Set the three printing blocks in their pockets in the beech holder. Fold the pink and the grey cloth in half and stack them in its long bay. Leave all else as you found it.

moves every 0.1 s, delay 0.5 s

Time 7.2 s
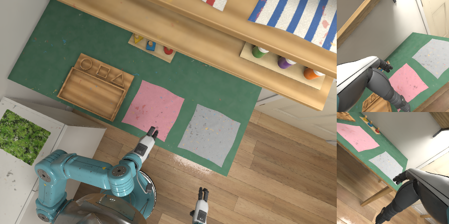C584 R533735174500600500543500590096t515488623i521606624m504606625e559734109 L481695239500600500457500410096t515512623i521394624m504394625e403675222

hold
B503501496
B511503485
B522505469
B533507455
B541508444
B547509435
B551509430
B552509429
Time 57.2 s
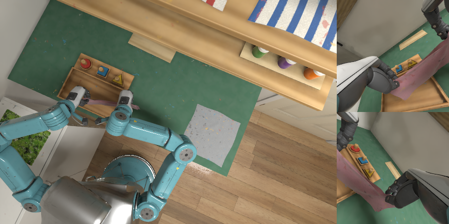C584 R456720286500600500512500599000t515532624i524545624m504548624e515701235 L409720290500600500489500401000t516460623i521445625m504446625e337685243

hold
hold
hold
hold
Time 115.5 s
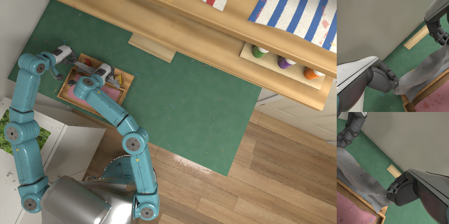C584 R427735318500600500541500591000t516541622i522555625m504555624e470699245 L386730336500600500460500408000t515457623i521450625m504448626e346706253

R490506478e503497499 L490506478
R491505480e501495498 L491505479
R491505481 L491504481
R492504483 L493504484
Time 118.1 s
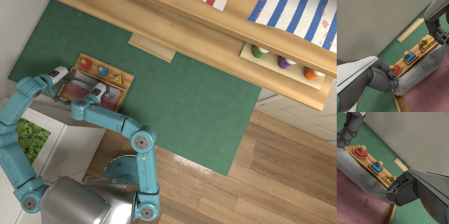C584 R419747298500600500541500591000t516541622i522555625m504555624e476701246 L377742316500600500460500408000t515457623i521450625m504448626e319716244

R495513488499500500500 L493517486
R495513488 L493517486
R496512490 L495516487
R496511492 L496514490
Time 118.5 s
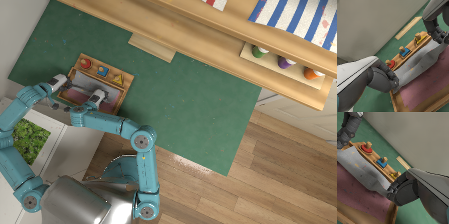C584 R416751292500600501541499591000t516541622i522555625m504555624e476702246 L374748308500600500460500408000t515457623i521450625m504448626e311719240

R497510493 L496514492
R497508494 L496513492
R498505496 L498508495
hold
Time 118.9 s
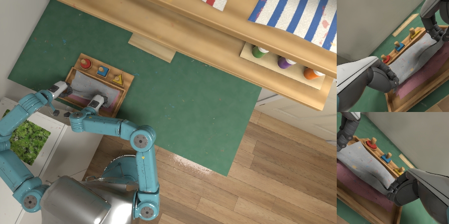C584 R414757287500600500541500591000t516541622i522555625m504555624e475704246 L371755303500600500460500408000t515457623i521450625m504448626e306723235

hold
hold
R502491506 L503490507e505492505
R505481512 L507479515
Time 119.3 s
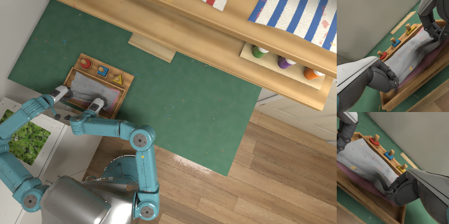C584 R413760285500600500541500591000t516541622i522555625m504555624e474705247 L370760300500600500460500408000t515457623i521450625m504448626e304725233

R507477514 L509474518
R507477514 L508475518
R507477515 L508475519
R507476515 L509475519
R508478516 L509477519
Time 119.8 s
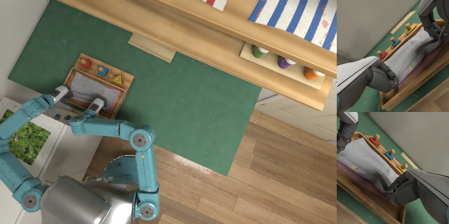C584 R413758286500600500541500591000t516541622i522555625m504555624e475704246 L371757302500600500460500408000t515457623i521450625m504448626e306722235

R508482517e500492497 L509482519
R508487518e500495498 L509487521
R508491519e499496498 L509491521
R508497518e499501500 L509497520
